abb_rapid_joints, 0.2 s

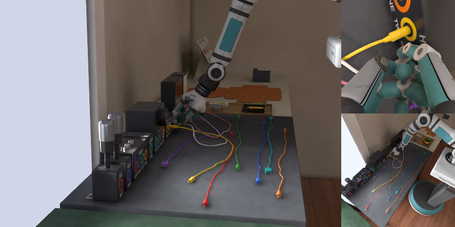R joints -1 62 98 -6 -13 76, 708 18 38, 55 3 -83, 31 -94 17, 16, tips 0 14 125, 13 -7 146, 7 14 146, 15 -11 103, 22 8 80. Torso joints 813. Base. Camera 360 1984 519, 19 -96 -21, -98 -19 0
MoveAbsJ [-1.0,61.7,97.7,-6.2,-13.3,76.4], vmax, fine, tool0;
g_MoveTo 15.6;
Set_thumb [0.0,13.9,124.7];
Set_index [13.1,-7.1,145.9];
Set_middle [6.5,13.6,145.7];
Set_ring [14.9,-10.9,103.0];
Set_little [22.4,8.1,79.8];
Set_torso [812.7];
Set_base [0.0,0.0,0.0];

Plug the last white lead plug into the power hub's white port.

MoveAbsJ [-1.1,62.0,96.6,-6.4,-12.6,76.6], vmax, fine, tool0;
g_MoveTo 24.3;
Set_thumb [0.0,27.6,101.3];
Set_index [4.9,11.9,136.8];
Set_middle [10.3,-6.8,136.8];
Set_ring [12.0,-16.9,93.0];
Set_little [19.4,5.8,93.1];
Set_base [0.1,0.0,0.0];
